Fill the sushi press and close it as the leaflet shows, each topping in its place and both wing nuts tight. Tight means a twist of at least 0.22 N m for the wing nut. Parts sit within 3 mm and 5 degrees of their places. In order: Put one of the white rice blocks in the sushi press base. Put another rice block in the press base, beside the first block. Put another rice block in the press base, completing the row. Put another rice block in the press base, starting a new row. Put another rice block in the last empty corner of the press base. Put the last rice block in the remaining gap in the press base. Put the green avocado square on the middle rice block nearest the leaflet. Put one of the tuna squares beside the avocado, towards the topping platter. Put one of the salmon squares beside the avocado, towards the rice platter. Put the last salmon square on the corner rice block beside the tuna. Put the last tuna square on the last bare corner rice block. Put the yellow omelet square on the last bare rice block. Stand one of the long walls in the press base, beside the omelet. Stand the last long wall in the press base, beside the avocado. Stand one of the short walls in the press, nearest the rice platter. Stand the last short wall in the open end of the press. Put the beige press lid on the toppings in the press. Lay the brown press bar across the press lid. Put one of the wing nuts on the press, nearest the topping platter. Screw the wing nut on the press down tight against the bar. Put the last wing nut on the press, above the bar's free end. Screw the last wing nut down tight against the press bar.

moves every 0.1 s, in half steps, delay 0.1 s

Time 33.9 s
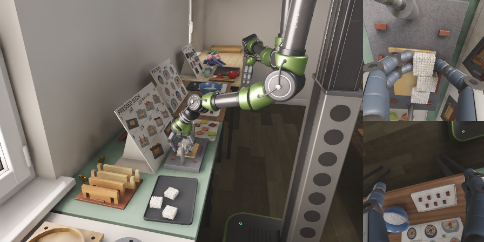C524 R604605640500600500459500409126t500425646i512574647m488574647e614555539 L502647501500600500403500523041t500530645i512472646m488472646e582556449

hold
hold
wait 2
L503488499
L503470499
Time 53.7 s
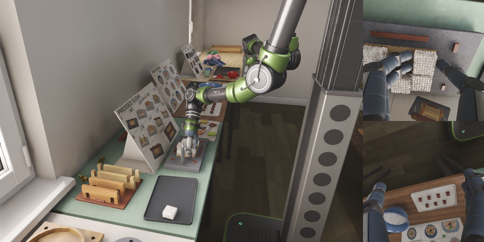C524 R604605640500600500459500409126t500425646i512574647m488574647e614555539 L513647500500600500477500403046t500533645i512470647m488470647e571554461

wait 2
Li500499500
L501496498
L501480498
L501458498
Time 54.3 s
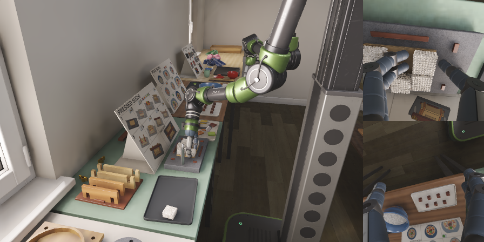C524 R604605640500600500459500409126t500425646i512574647m488574647e614555539 L513647500500600500477500403050t500534646i512467647m488468647e571554460

L501430498
L500404496500502500500
L499374483500504500500
L493358461500504500500
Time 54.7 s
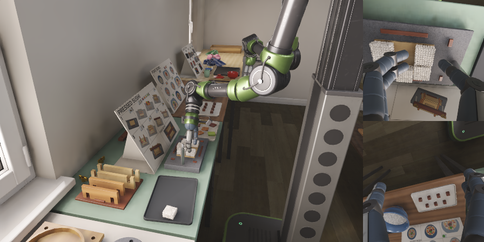C524 R604605640500600500459500409126t500425646i512574647m488574647e614555539 L512636500500600500477500403050t500534646i512467647m488468647e575555456

L483392412500506500500
L470446365500506500500
L462500332498506499500
L458532315499508502500
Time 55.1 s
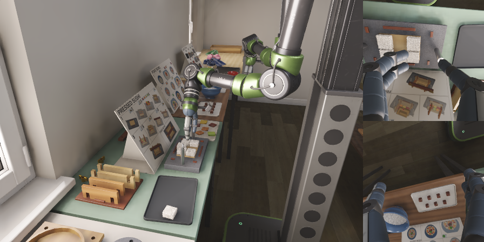C524 R604605640500600500459500409126t500425646i512574647m488574647e614555539 L509620486500600501474501404050t500534646i512467647m488467647e582556448

L459550311499508502500
L459556311499508502500
L459560311497508501500
L459560311
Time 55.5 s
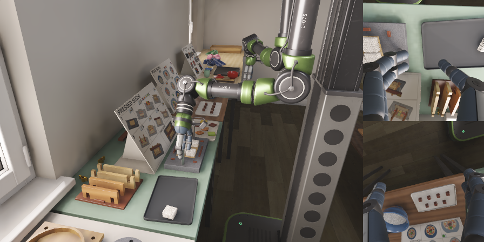C524 R604604640500600500459500409126t500425646i512574647m488574647e614555539 L502628457501600502470502405050t500534646i512467647m488467647e588556447

L459560313496506502500
L461558322498506503500
L468554349498506503500
L477546385
